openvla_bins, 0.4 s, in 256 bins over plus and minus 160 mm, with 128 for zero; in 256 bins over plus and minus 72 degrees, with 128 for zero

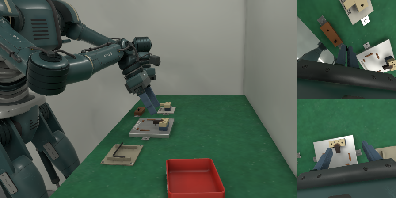R 19 26 920, 50 86 13, -16 23 -96, 80. L -17 -8 1147, 4 97 23, 55 17 -82, 7. Base. Camera 336, -4 -97 -23

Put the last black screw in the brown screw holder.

136 137 156 128 131 128 185 116 131 173 129 151 133 0 128 128 128
